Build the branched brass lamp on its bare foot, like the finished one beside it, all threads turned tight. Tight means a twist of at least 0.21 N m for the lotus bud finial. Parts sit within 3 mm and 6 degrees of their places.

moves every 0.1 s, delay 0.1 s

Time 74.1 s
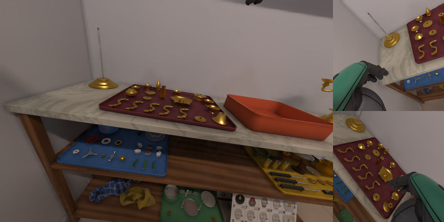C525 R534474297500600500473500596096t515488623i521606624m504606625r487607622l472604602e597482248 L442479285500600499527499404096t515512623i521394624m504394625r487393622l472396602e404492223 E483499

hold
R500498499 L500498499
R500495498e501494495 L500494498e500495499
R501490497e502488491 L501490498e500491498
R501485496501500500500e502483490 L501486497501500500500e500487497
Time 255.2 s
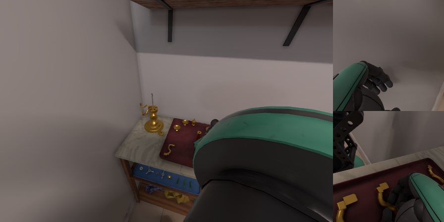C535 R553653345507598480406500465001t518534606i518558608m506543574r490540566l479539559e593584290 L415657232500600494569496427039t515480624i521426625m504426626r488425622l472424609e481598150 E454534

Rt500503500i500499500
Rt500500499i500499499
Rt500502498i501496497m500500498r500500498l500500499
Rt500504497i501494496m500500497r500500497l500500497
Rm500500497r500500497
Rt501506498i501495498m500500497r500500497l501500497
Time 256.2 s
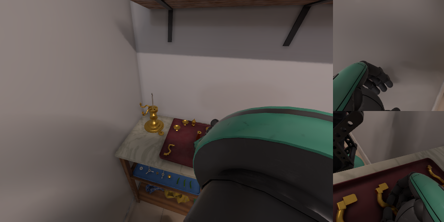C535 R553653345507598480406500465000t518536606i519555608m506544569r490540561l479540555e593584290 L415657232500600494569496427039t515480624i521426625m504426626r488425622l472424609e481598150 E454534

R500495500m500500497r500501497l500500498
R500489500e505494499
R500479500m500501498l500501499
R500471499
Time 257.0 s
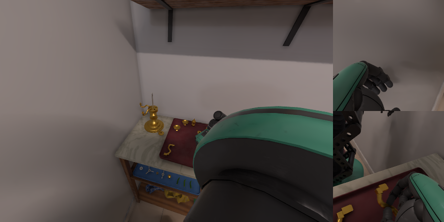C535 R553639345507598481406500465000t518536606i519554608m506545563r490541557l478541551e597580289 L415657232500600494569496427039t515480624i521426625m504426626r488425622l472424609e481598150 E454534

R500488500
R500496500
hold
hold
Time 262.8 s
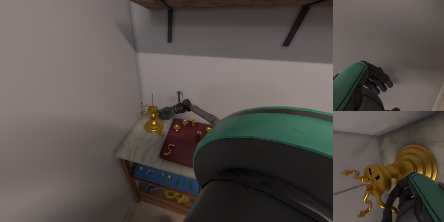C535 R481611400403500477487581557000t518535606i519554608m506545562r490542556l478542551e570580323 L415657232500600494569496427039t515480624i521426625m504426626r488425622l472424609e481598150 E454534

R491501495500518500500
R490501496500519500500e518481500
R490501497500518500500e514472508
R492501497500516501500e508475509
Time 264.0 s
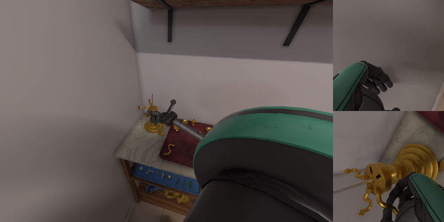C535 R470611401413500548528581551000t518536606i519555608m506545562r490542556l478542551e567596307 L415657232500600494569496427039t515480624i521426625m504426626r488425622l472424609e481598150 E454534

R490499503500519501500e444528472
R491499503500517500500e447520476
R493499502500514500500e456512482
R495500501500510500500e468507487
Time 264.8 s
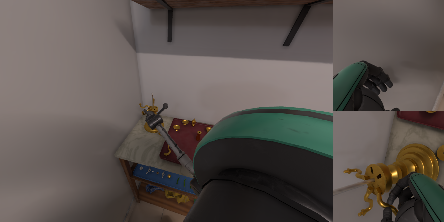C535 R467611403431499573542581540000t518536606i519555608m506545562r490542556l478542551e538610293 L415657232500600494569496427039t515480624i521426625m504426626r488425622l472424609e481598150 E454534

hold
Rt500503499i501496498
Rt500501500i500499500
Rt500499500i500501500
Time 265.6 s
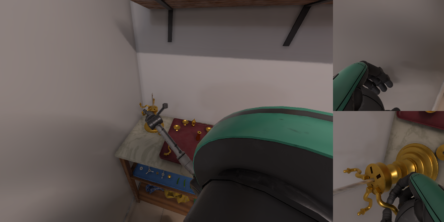C535 R467611403431500573542581540003t518533606i518558608m506545562r490542556l478542551e537610293 L415657232500600494569496427039t515480624i521426625m504426626r488425622l472424609e481598150 E454534

Rt499493500i498511499m500499507r500497503l501498505
Rt499496500i499507500m500498507r500499506l500499503
Rm500500506r500499504l501499505
Ri500499500m500500505l501499504
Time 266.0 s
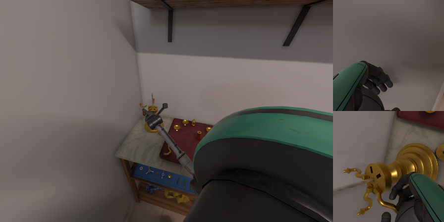C535 R467611403431500573542581540013t517527606i517567607m506543570r490540561l478540555e537610293 L415657232500600494569496427039t515480624i521426625m504426626r488425622l472424609e481598150 E454534

Ri500499500r500500502
R500500500r500500502l500500502
Rr500500502
Rm500500501r500500502l500500501
R502499497t500501500r500500502
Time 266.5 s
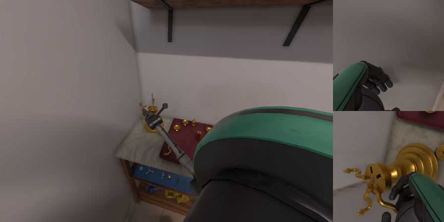C535 R467611403431500573542581540013t517527606i517567607m506543574r490540564l479540559e537610293 L415657232500600494569496427039t515480624i521426625m504426626r488425622l472424609e481598150 E454534

R509498489t500502499i500498499m500501500
R516495479t500501500i500500501
R517487470t500502500i500498500e519504479
R514479464500499499500t501504499i501496498m500500497r500500498l500500498e521503479
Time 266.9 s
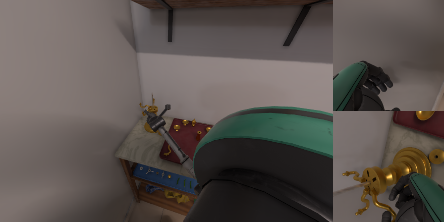C535 R471610397431500573542581540011t517529606i517566608m506544574r490540566l479539559e541611288 L415657232500600494569496427039t515480624i521426625m504426626r488425622l472424609e481598150 E454534

R513476461502494497500t500499501i500499500m500500501r500500501l500499500e529500481
R513479463503489495500t500499501e529499479
R513484470505485493500m500500502l500500501e531496482
R513488475506482491500
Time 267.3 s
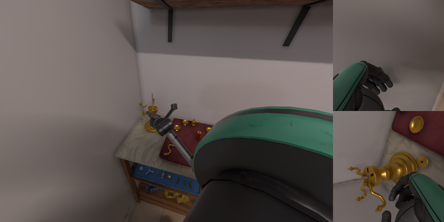C535 R477601382424502565542578547010t518529606i517565608m506544574r490540566l479539559e552612280 L415657232500600494569496427039t515480624i521426625m504426626r488425622l472424609e481598150 E454534

R514490475507479489500
R515490473508477488500
R516490471508475488500
R516490471508474487500
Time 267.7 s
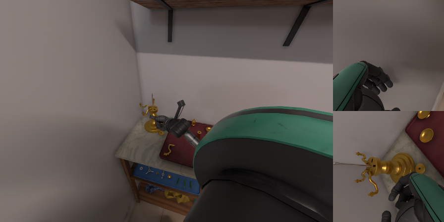C535 R483597369409510540536565567010t518529607i517565608m506544574r490540567l478539560e572605278 L415657232500600494569496427039t515480624i521426625m504426626r488425622l472424609e481598150 E454534

R517492473509474488500e557447506
R518495476510474489500e551441505
R519499480511474489500e539447500
R521502483512475490500e525461493
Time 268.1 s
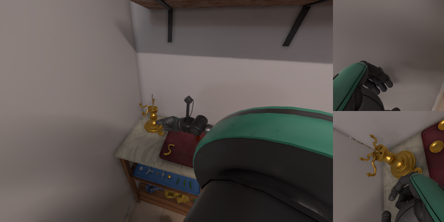C535 R490594357403524505517550585010t518529607i517565608m506544574r490540567l478539560e596584280 L415657232500600494569496427039t515480624i521426625m504426626r488425622l472424609e481598150 E454534

R524505486512475491500e514477487
R525508489513475492500e504497483
R527511492514475493500e492518481
R528515494515474495500e482533482
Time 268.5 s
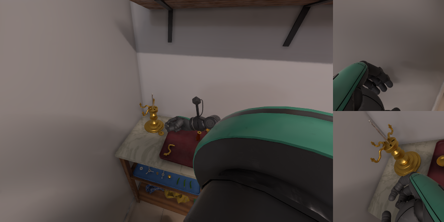C535 R501598351411538477490533594010t518529607i517565608m506544574r490540567l478539560e603573275 L415657232500600494569496427039t515480624i521426625m504426626r488425622l472424609e481598150 E454534

R529517497516474496500e482529491
R530520498516474496500e488517502
R531522499516474496500e494508510
R532521500516474496500
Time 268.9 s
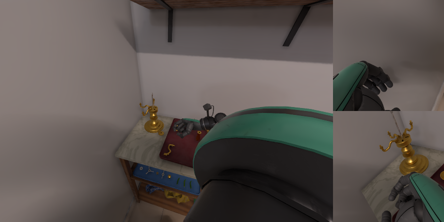C535 R514606348426551456456513589010t518529607i517565608m506544574r490540567l478539560e597584271 L415657232500600494569496427039t515480624i521426625m504426626r488425622l472424609e481598150 E454534

R532521500516474496500
R531521499516475496500
R530522498516475496500
R530522498515474496500
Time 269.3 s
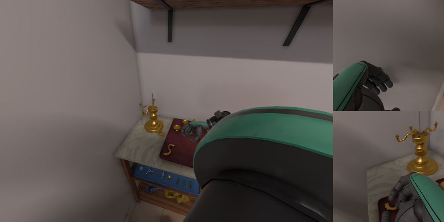C535 R528615348447565446427497568010t518529607i517565608m506544574r490540567l478539560e595585277 L415657232500600494569496427039t515480624i521426625m504426626r488425622l472424609e481598150 E454534

R531521499515474495500
R532521498516475495500
R531522497516475496500
R531521497516475496500e503491512
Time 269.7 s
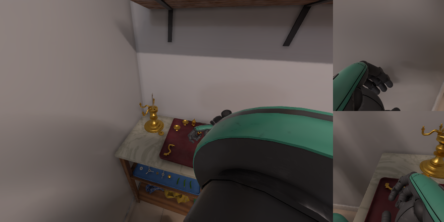C535 R543625347471580448407490536010t518529607i517565608m506544574r490540567l478539560e596583284 L415657232500600494569496427039t515480624i521426625m504426626r488425622l472424609e481598150 E454534

R531521497516475496500e504489511
R531521497515475496500
R531521496515475496500
R529520496514476496500
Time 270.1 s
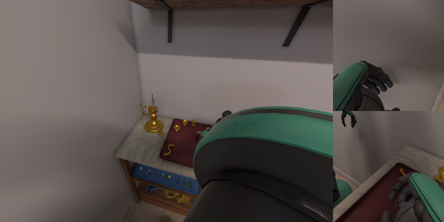C535 R557635346493592461400491498010t518529607i517565608m506544574r490540567l478539560e597580289 L415657232500600494569496427039t515480624i521426625m504426626r488425622l472424609e481598150 E454534

R525517497512480497500
R520514497510484498500
R515510498508488498500
R510507499505491498500
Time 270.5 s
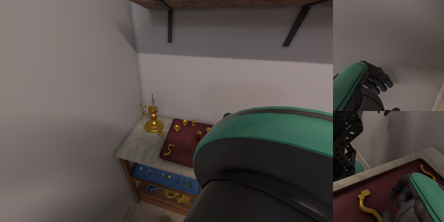C535 R567643345505597477405498470010t518529607i517565608m506544574r490540567l478539560e598578289 L415657232500600494569496427039t515480624i521426625m504426626r488425622l472424609e481598150 E454534

R505503499
R502501500501499500500
hold
hold
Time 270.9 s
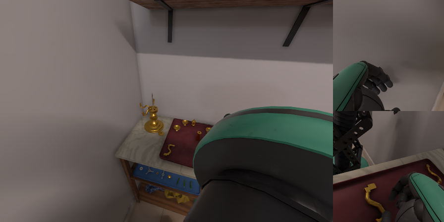C535 R570644345507598481407500464010t518529607i517565608m506544574r490540567l478539560e598577288 L415657232500600494569496427039t515480624i521426625m504426626r488425622l472424609e481598150 E454534

hold
hold
R499499500
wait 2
R500507493
R500514487
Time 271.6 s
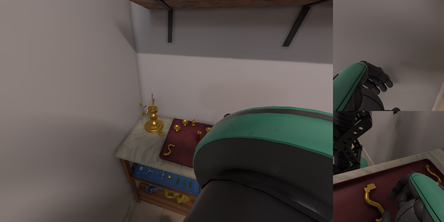C535 R569644345507598481407500464010t518529607i517565608m506544574r490540567l478539560e598577288 L415657232500600494569496427039t515480624i521426625m504426626r488425622l472424609e481598150 E454534

R500516486
R501515488
R501514493500501500500
R500511497
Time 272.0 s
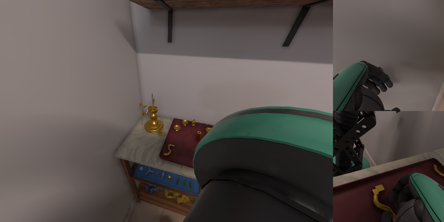C535 R569650340507598481407500464010t518529607i517565608m506544574r490540567l478539560e598579284 L415657232500600494569496427039t515480624i521426625m504426626r488425622l472424609e481598150 E454534

R499506500
hold
hold
hold
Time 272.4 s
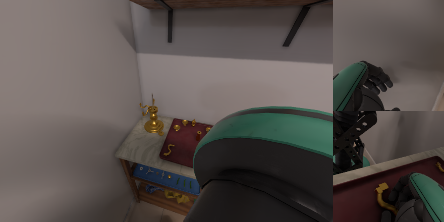C535 R569653339507598480406500465010t518529607i517565608m506544574r490540567l478539560e598580284 L415657232500600494569496427039t515480624i521426625m504426626r488425622l472424609e481598150 E454534

hold
Rt500505500i501495500
hold
Rt499504500i500495500
Ri500495500
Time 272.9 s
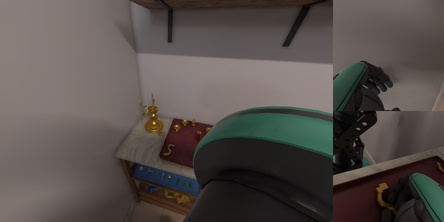C535 R569653339507598481406500465005t518533607i518561608m506544574r490540567l478539560e598580284 L415657232500600494569496427039t515480624i521426625m504426626r488425622l472424609e481598150 E454534

Ri500495500
Rt500502500i501495500
Rt500497500i501495500
Rt500500499i500498499r500500499
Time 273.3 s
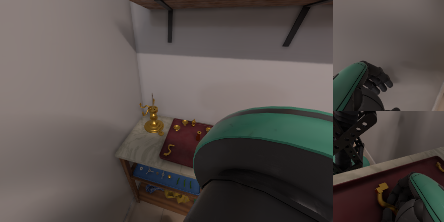C535 R569653339507598481406500465001t517534607i518556608m506544574r490540567l478539560e598580284 L415657232500600494569496427039t515480624i521426625m504426626r488425622l472424609e481598150 E454534

Rt500503497i500497497m500500498r500500498l501500498
Rt501507496i501496496m500500497r500500497
Rt501506497m500500497r500500497l501500497
Rt501506498i501495498m500500497r500500497
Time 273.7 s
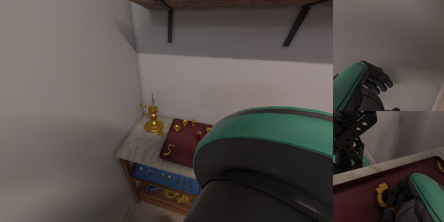C535 R569653339507598481406500465000t518534606i519555608m507544573r490540565l479539558e598580284 L415657232500600494569496427039t515480624i521426625m504426626r488425622l472424609e481598150 E454534

Rm500500497r500500497l500500498
Rm500500497r500500497l500500498
Rt500506498i501494497m500500497r500500497l500501498
R500497500
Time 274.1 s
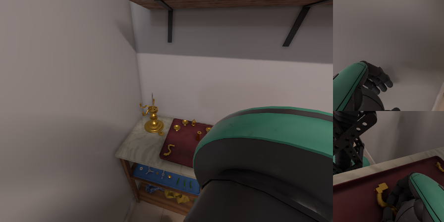C535 R569653340507598481406500465000t518535606i519554608m507544569r491540561l479539556e598580284 L415657232500600494569496427039t515480624i521426625m504426626r488425622l472424609e481598150 E454534

R500493500m500500497r499501497l500501498
R500485500
R500477499m500500497l500501498
R500469499
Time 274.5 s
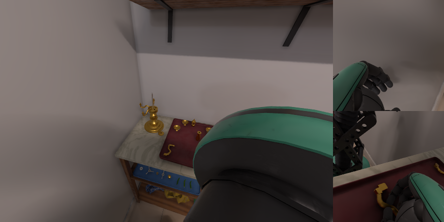C535 R569650339507598481406500465000t517536606i519555608m507544565r490540558l479541553e598579283 L415657232500600494569496427039t515480624i521426625m504426626r488425622l472424609e481598150 E454534

R500463500m500501498r500501499l500501499e508488496
R500464500e508488498
R499471500
R499482500r500502499
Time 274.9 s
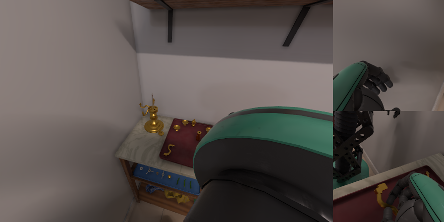C535 R570636339507598481406500465000t517536606i519555608m507545563r490541557l478542551e601575281 L415657232500600494569496427039t515480624i521426625m504426626r488425622l472424609e481598150 E454534

R500491500
hold
R500500500
hold
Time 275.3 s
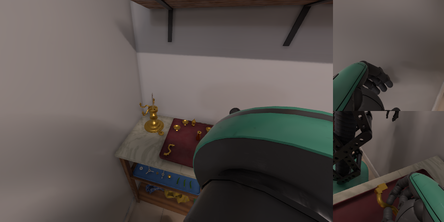C535 R570630339507598481406500465000t517536606i519555608m507545562r490543556l478542551e602574281 L415657232500600494569496427039t515480624i521426625m504426626r488425622l472424609e481598150 E454534

hold
R494498505496503499500
R488495510492508498500
R481493516489512498500
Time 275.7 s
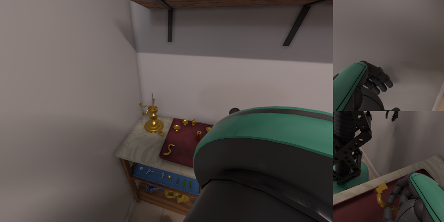C535 R569630340507597478406500467000t517536606i519555608m507545562r490543556l478542551e602574282 L415657232500600494569496427039t515480624i521426625m504426626r488425622l472424609e481598150 E454534

R477492520486515498500
R473491523483517498500
R470490525482519497500
R469490525481520497500e487494534
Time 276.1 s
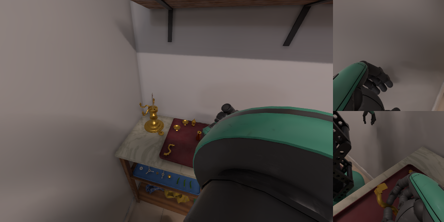C535 R559627347503590458401498487000t517536606i519555608m507545562r490543556l478542551e598574294 L415657232500600494569496427039t515480624i521426625m504426626r488425622l472424609e481598150 E454534

R469490525481521497500
R470490525481521497500
R470491525482521497500
R470491525482520497500
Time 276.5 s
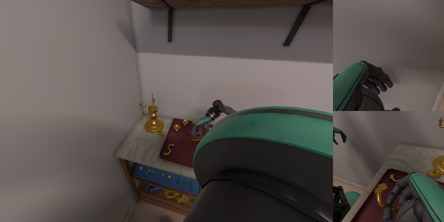C535 R545622357491575434401503517000t517536606i519555608m507545562r490543556l478542551e592572308 L415657232500600494569496427039t515480624i521426625m504426626r488425622l472424609e481598150 E454534

R471491525481520497500
R471490524481521497500
R470491523481521497500
R470491523481521497500e485503513
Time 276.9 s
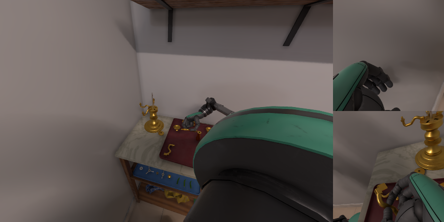C535 R532618367473554421411516542000t517536606i519555608m507545562r490543556l478542551e584572317 L415657232500600494569496427039t515480624i521426625m504426626r488425622l472424609e481598150 E454534

R470491523481521497500e487502510
R471490523481521497500e489502508
R471491522481520497500
R470491522481520497500t502506498i501493496
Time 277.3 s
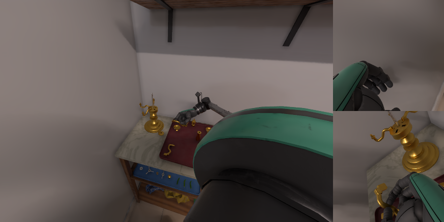C535 R518613377450533419427535559000t517536606i519555608m507545562r490543556l478542551e578573322 L415657232500600494569496427039t515480624i521426625m504426626r488425622l472424609e481598150 E454534

R470491522481521497500
R470490521481521497500
R471490520481521497500
R471490520482520497500
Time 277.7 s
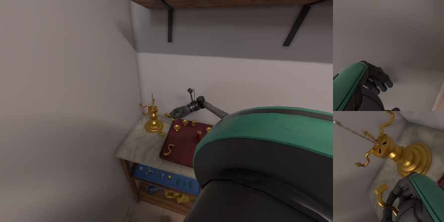C535 R505608386429513431448556564000t518536606i519555608m507545562r490543556l478542551e574574323 L415657232500600494569496427039t515480624i521426625m504426626r488425622l472424609e481598150 E454534

R472491519483519498500
R476491516485517498500e499495505
R480493513487514498500
R485494510490511498500
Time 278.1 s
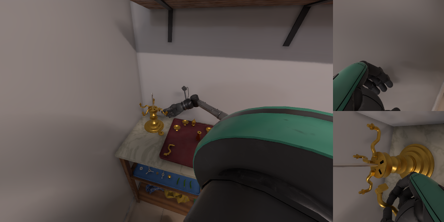C535 R493605394415502448465572560000t518536606i519555608m507545562r490543556l478542551e573574325 L415657232500600494569496427039t515480624i521426625m504426626r488425622l472424609e481598150 E454534

R490496507493508499500
R495497504
R498499501499501500500
hold
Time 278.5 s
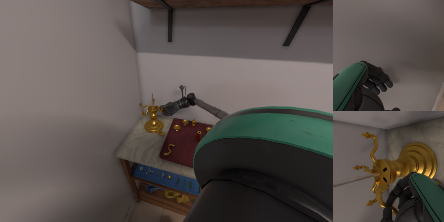C535 R487602399408498461475580554000t518536606i519555608m507545562r490543556l478542551e572573326 L415657232500600494569496427039t515480624i521426625m504426626r488425622l472424609e481598150 E454534

hold
R496503506502499501500
R491506511505498502500
R491506508
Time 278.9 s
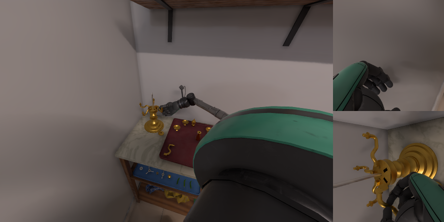C535 R487602399408498461475580554000t518536606i519555608m507545562r490543556l478542551e570574326 L415657232500600494569496427039t515480624i521426625m504426626r488425622l472424609e481598150 E454534

R495504502
R499502499
R500502498
R499502499
